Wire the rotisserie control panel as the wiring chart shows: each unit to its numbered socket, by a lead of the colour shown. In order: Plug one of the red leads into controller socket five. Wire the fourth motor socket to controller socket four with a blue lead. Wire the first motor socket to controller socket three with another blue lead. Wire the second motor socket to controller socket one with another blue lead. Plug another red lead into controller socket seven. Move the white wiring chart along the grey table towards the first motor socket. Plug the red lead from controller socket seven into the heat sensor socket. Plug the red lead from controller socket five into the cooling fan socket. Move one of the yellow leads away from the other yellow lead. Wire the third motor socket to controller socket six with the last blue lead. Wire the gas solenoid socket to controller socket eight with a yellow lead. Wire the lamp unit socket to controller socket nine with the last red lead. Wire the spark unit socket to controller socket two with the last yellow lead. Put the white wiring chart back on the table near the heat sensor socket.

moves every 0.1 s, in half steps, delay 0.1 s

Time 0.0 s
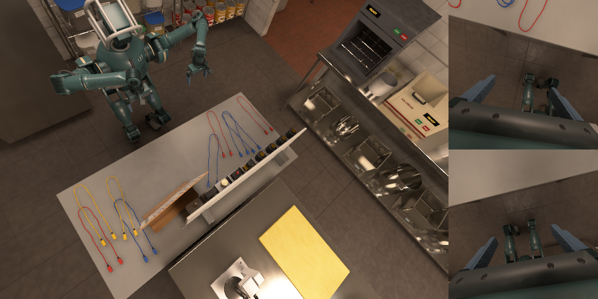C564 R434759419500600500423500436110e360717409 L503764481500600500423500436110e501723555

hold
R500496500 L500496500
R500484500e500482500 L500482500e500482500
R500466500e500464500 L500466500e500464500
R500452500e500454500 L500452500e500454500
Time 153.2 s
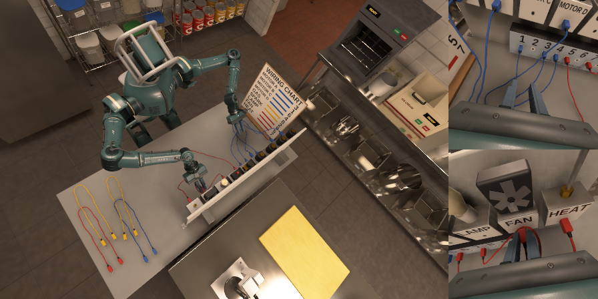C564 R523774314545570444423500436013e426722329 L578785410547568443423500436024e556744516

hold
hold
R507500490
R499502499
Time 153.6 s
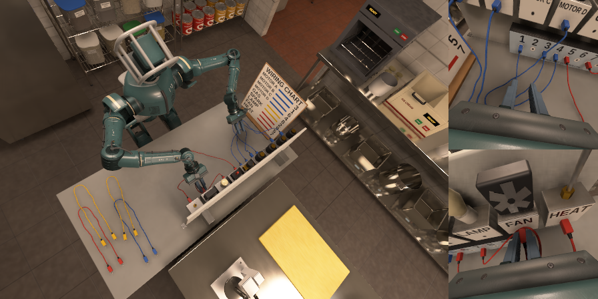C564 R523774314545570445423500436013e426722329 L578785410547568443423500436024e556744516

R499502501
R499500501
hold
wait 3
R499500501
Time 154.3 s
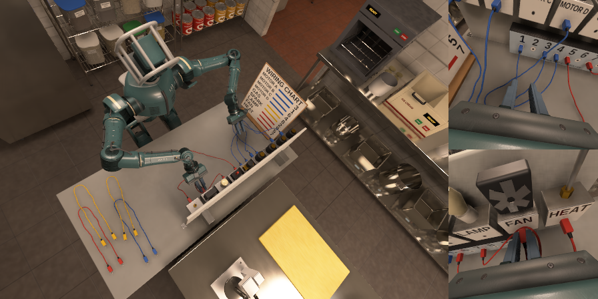C564 R523774314547568444423500436013e425722329 L578785410547568443423500436024e556744516

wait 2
R488500514
R478500526
R472500534
R476500530501500501500e489488502
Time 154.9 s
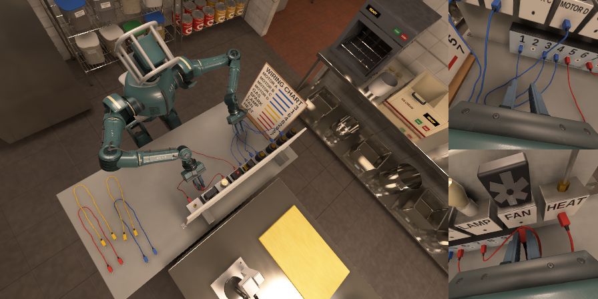C564 R520774317547568444423500436013e424722329 L578785410547568443423500436024e556744516

R479504527508500506500
R479508527512500510500
R478510526515500513500
R478512526519500515500
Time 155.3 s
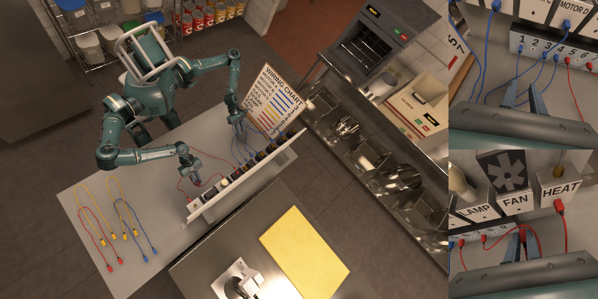C564 R516775323543574448423500436013e422720329 L578785410547568443423500436024e556744516

R478512529519500515500
R478512529519502515500
R478512529519500515500
R478510529519500518500
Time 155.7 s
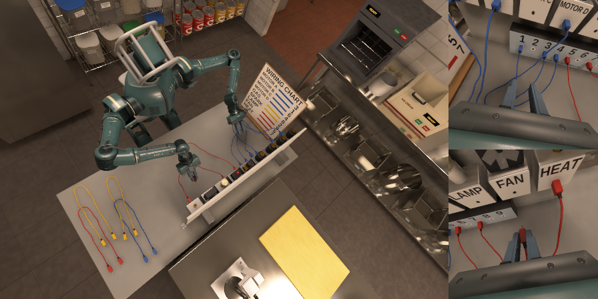C564 R511778329534584459422500437013e421720329 L578785410547568443423500436024e556744516

R476510527518500516500
R478510529519500515500e501496501
R478510529519500515500
R476510527519500515500
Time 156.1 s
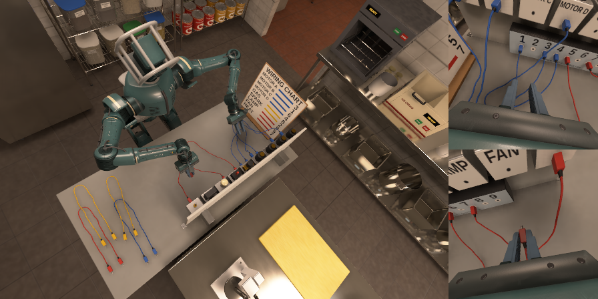C564 R505780336522594473422500437013e421720329 L578785410547568443423500436024e556743516

R478510529519500515500
R476510527518500516500
R479508527516500515500
R482508522515500513500
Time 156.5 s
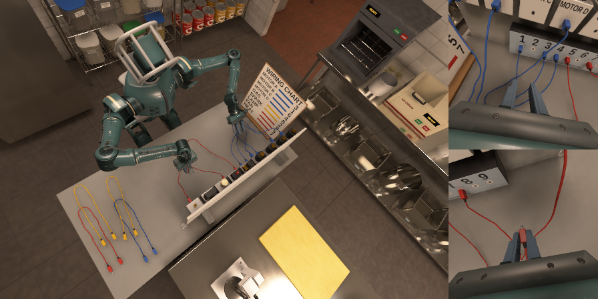C564 R501782341513598484422500437013e422721328 L578785410547568443423500436024e556743516

R488504514510500507500
hold
hold
hold
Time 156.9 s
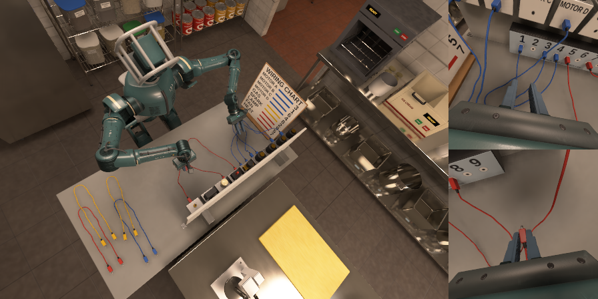C564 R499782344509599490422500437013e422722328 L578785410547568443423500436024e556743516

hold
R501500499
hold
hold
R501500499
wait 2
R510498491492500494500
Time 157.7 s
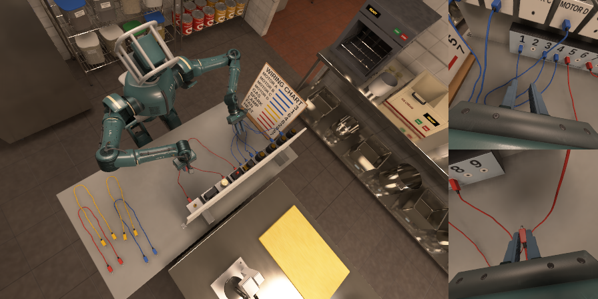C564 R499782344509599490422500437013e422722328 L578785410547568443423500436024e556743516

R521496478485500487500
R527492470479500484500
R527492467478500482500e497488506
R528492469478500482500
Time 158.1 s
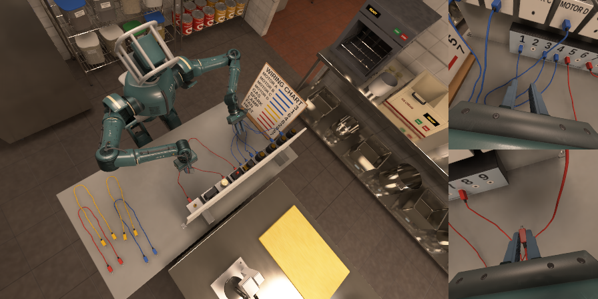C564 R503782340516597480422500437013e422721328 L578785410547568443423500436024e556743516

R530492470478500482500
R528490469478500482500
R528490469478500482500
R528490469478500482500
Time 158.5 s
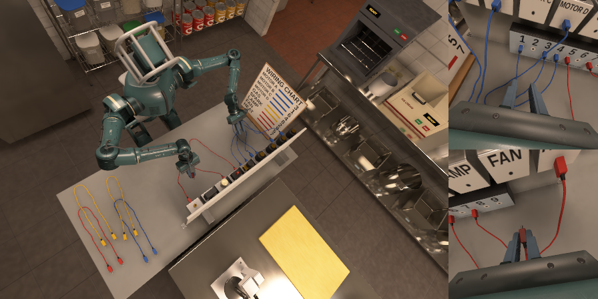C564 R509780333528589465422500437013e422720329 L578785410547568443423500436024e556744516

R528492469479500484500
R528490469479500484500
R527490470480500481500e504498502
R524490473481500482500
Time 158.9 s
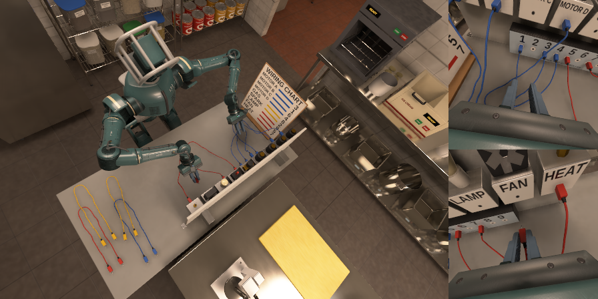C564 R515778326539579452422500437013e423720329 L578785410547568443423500436024e556744516

R519490477482500487500
R512496486490500493500
hold
hold
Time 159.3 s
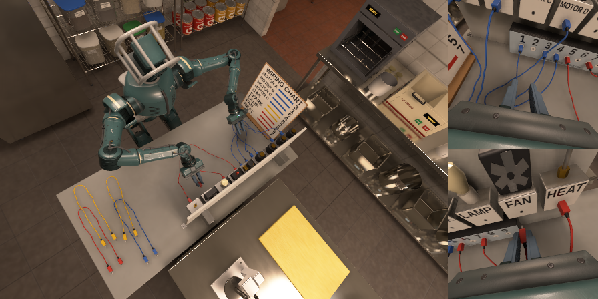C564 R519776321546569444422500437013e424721329 L578785410547568443423500436024e556744516

R500500500
R500500497
R503494489
R506488480
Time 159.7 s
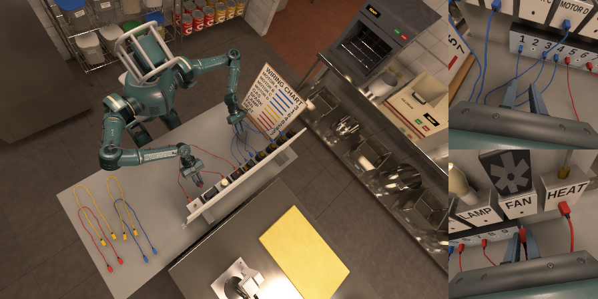C564 R519776320546568444422500437013e424721329 L578785410547568443423500436024e556744516

R511488476
R511492476
R512496481
R512498484499500499500
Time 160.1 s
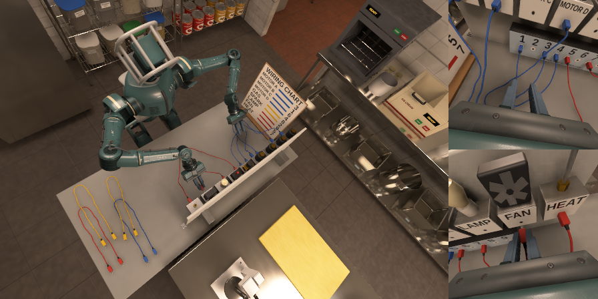C564 R521774316546569444422500437013e424721329 L578785410547568443423500436024e556744516

R513500485
R513500482
R516500479
R517500477
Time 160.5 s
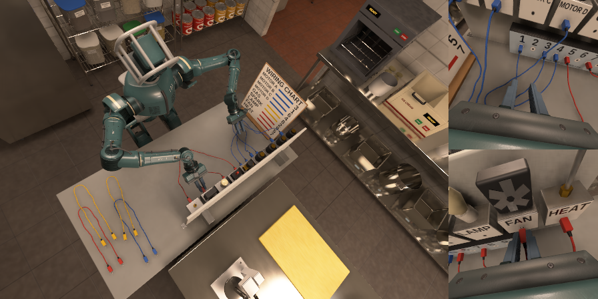C564 R523774314546569444422500437013e426722329 L578785410547568443423500436024e556744516

R515500481
R512500484
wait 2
R505500493e500494503
R499500499
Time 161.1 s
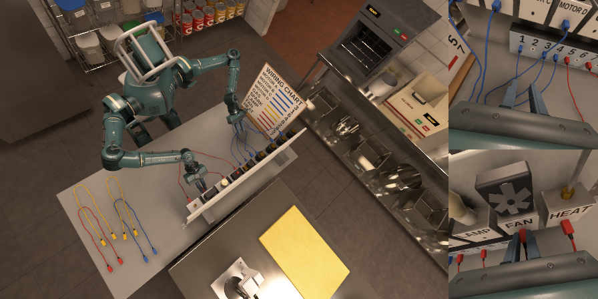C564 R524774313546569444422500437013e426722329 L578785410547568443423500436024e556744516

R499500501
R499500501
hold
hold
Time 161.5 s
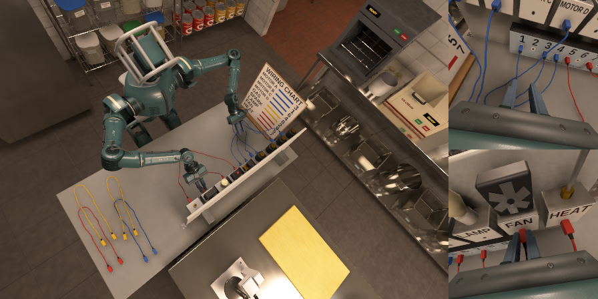C564 R524774313547568443422500437013e426721329 L579785409547568443423500436024e556744516

hold
R499500501500500500511
hold
hold
hold
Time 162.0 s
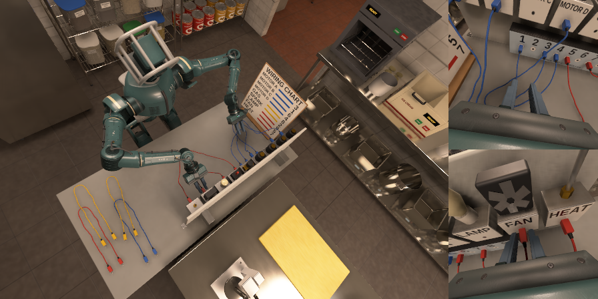C564 R524774313547568443422500437024e426721329 L578785410547568443423500436024e556744516

R497500503 L496500498
R485494519 L479498492500498500500
R470490538 L458498481501494501500
R457488551 L439496472501490501500e519480450
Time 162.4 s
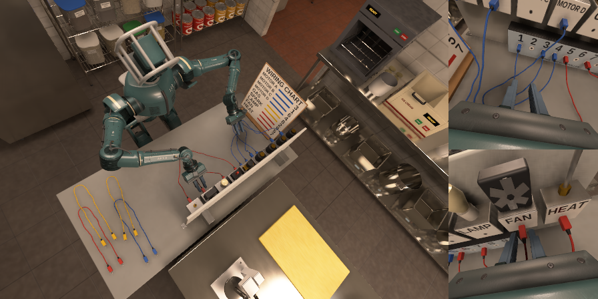C564 R522773316547568443422501437024e425721329 L576785408547568444424500435024e556743515

R451494556 L428494466500488500500e521472434
R447512557500494503500 L425494466500488500500e519472423
R444532554500488503500e462502494 L428496466500490500500e516476417
R443544553501486501500e461510490 L440496471500492500500
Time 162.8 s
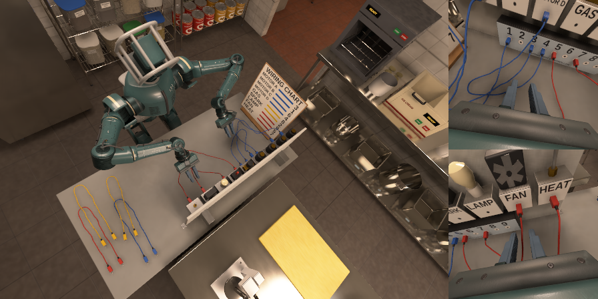C564 R511774328548568444424500434024e419719329 L561784402552568448429500429024e560739501

R444544551501486501500e464516490 L454498480500494500500
R451540545501488501500e471518492 L475500490
R463530534500490500500e478514493
R481516518
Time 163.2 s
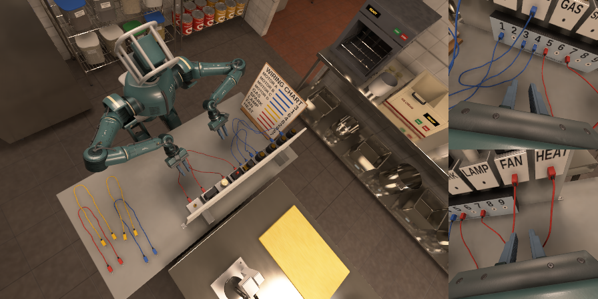C564 R500782338553568450431500428024e411722327 L553784398554568450432500427024e562736489

R494506505
R500502500
hold
hold
B500497498
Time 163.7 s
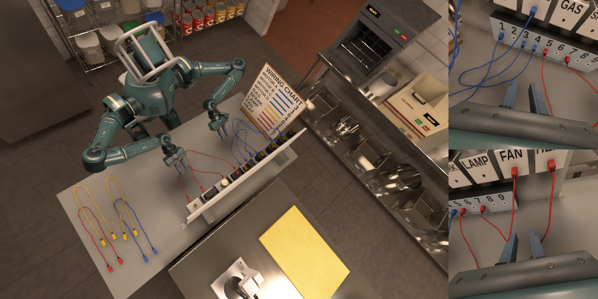C564 R498784339554568450432500427024e410723326 L553784398553568450432500427024e562735489

B500494495
B501489491
L499500499 B501485488
B501480484
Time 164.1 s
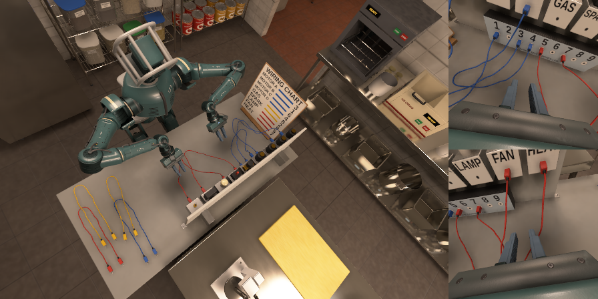C564 R494784336553568449431500428024e406723325 L550784394552568449430500428024e561736486

B501476481
B501473479
B501470476
B501468474
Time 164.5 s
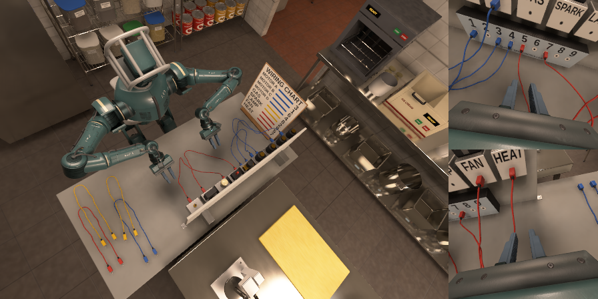C564 R481784325550568446427500432024e393723320 L539784379549568446426500432024e556736472

B502465472
B502463471
B502462470
B501462469
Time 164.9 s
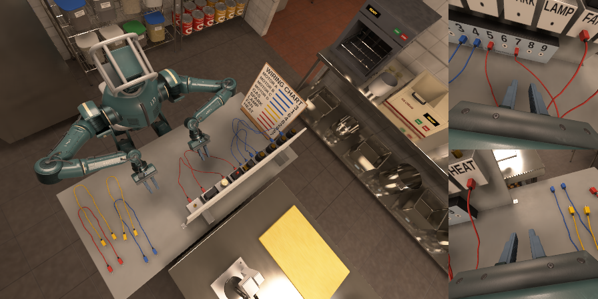C564 R460784310545568442421500438024e373723312 L523784359545568442421500439024e548736451

B501462469
B501462469
B501462470
B501464472
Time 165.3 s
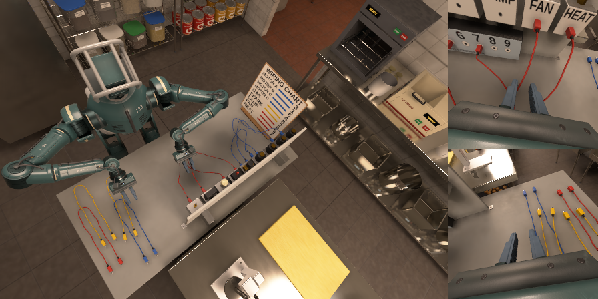C564 R436784296539568439416500446024e350723307 L504784340539568439416500446024e537735429

B502466473
B502469475
B501472477
B501476480
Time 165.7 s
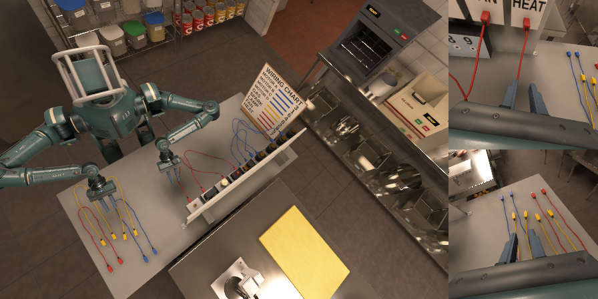C564 R415784286535568436412500453024e329723303 L486784324534568436412500453024e525735409

B501479483
B501483487
B501487490
B501492493
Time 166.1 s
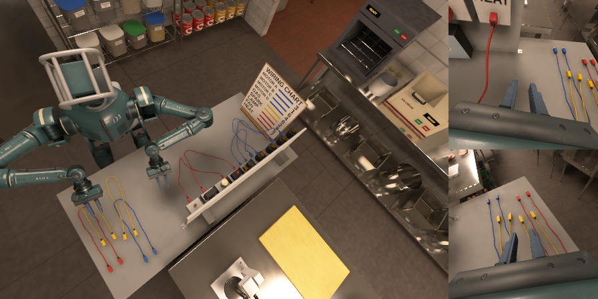C564 R401784281531568434410500457024e314723302 L473784315531568434409500457024e516735396

hold
hold
hold
hold
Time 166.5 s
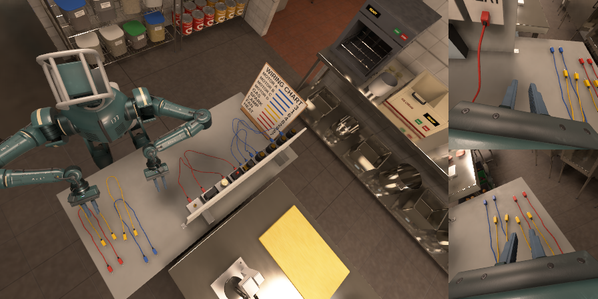C564 R400784280531568434409500458024e313723302 L472784314531568434409500458024e515735395

hold
R488504474500494500500 L472504507
R476508447500488500500 L445510509
R464512426500484500500 L425510485500498500500
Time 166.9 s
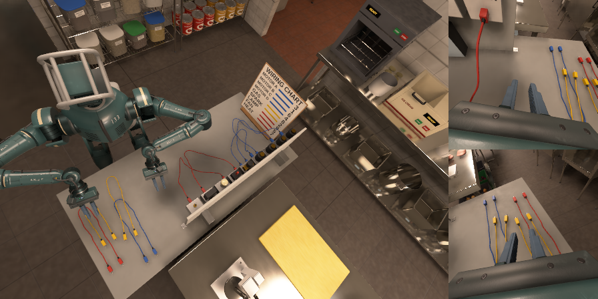C564 R398784277533568435411500455024e311724302 L469785315531568434409500458024e514735394

R461514418498480499500 L423508457500494500500e443486396
R459514414498480499500e435544525 L421506443500492500500
R458514416500480500500e450540521 L421504438500494500500
R465510428500482500500e468524516 L423506437500494500500
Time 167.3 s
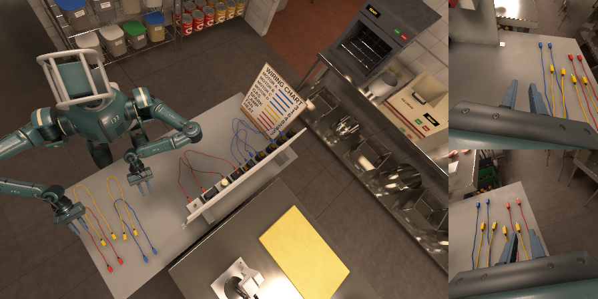C564 R390788260541568440418500443024e297732307 L452786306534568435411500454024e503733374

R475508446498486499500e480520510 L427506439500494500500
R486502469 L428508437499494502500
L432510433499494502500
L454522425500496500500
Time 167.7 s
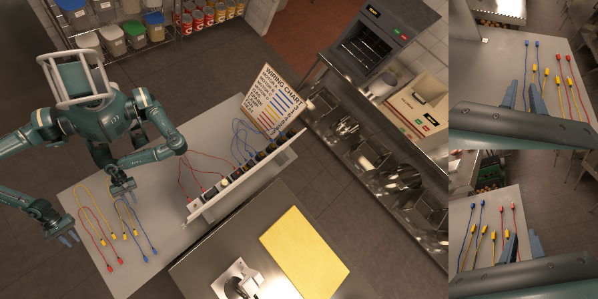C564 R385789250547568443423500437024e292737309 L437788293537568437414500450024e487734357

L480536420498498499500
L511546421498498499500e474530481
L531550429e489528490
L537544440
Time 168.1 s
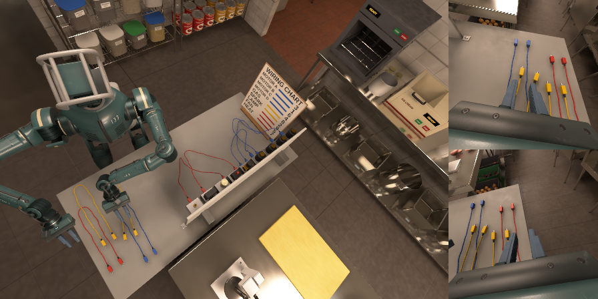C564 R385789250546568443423500437024e292737309 L434795276539568438415500447024e476740349

L532534455
L520520476
hold
L503500499
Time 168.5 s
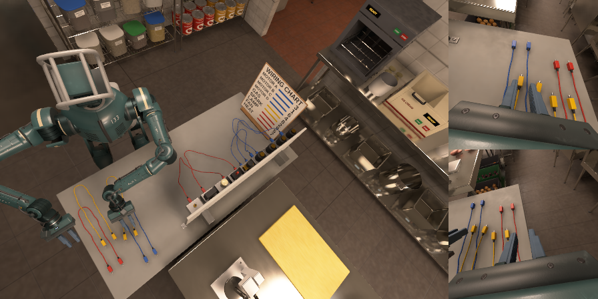C564 R386789250546568443423500437024e292737309 L439802268538568438415500448024e475745348

hold
R500502500
hold
L506510492
L517528479
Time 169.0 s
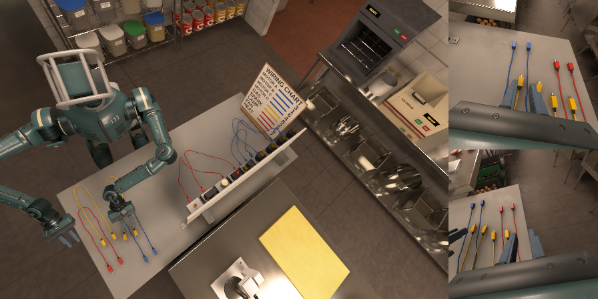C564 R386789250547568443423500437024e292737309 L439801268538568438415500448024e475745348

L521538474
L518536480500502500500
L510532489
L505530494500500500500
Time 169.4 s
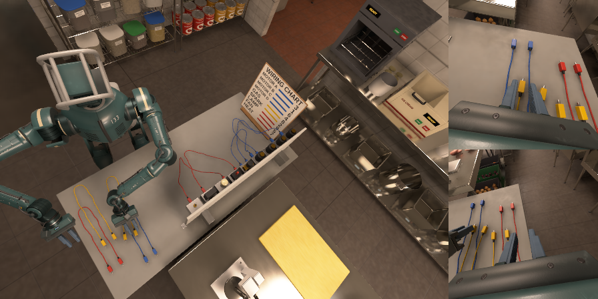C564 R386789250546568443423500437024e292737309 L443808264538568437414500448024e475750347

L502524496
hold
hold
hold
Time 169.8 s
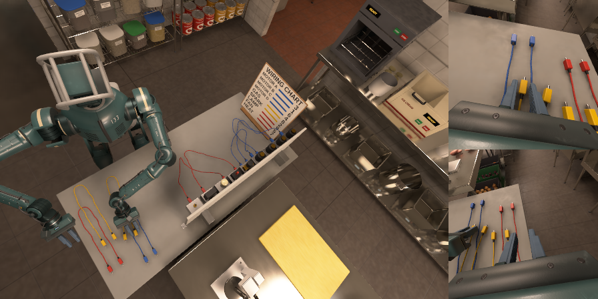C564 R386789250546568443423500437024e292737309 L443813263538568438415500448024e474753347

L500500500500500500476
hold
hold
hold
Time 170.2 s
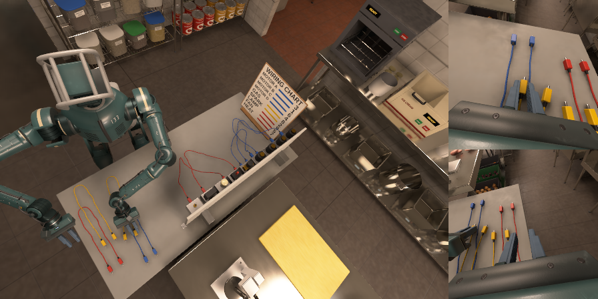C564 R386789250546568443423500437024e292737309 L443813263538568437414500448013e474753347

hold
hold
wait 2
Re500498500 L498468508e505474503
L498434514e513456506
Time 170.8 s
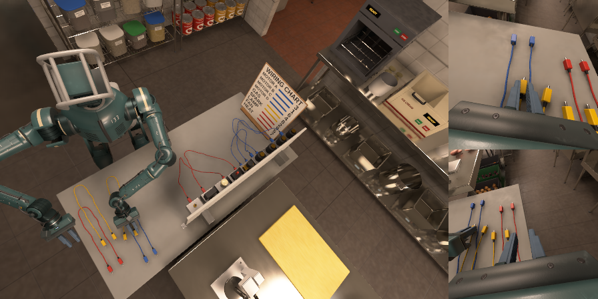C564 R386789250546568443423500437024e292737309 L443812263538568438415500448013e474753347

L501414522e519448511
L506414529500498500500e525446518
L519434535500488500500
L531456541500478500500
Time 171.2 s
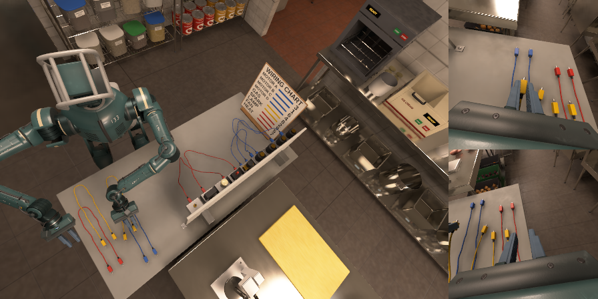C564 R386789250546568443423500437024e292737309 L444795269539568437415500447013e478743350

L542482546500470500500
L546496548500468500500
L548508545502466501500e512496508
L544520538502468501500
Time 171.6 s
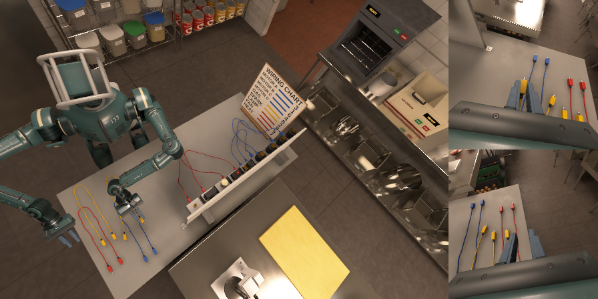C564 R386789250547568443423500437024e292737309 L453791278551568447428500431013e483739353

L538536527501480498500
L531552514501492498500
L523558502
L517556497
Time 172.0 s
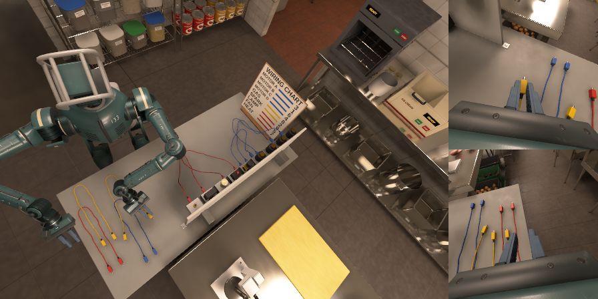C564 R386789250546568443423500437024e292737309 L460800283557568454438500422013e485742354

L508546497
L503536499
L500532500e495514496
L500530500e494512495
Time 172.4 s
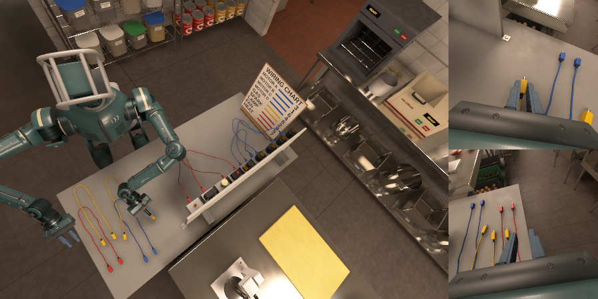C564 R386789250546568443423500437024e292737309 L462809283557568455438500422013e486748354

R500500500 L500518500
hold
hold
hold
hold
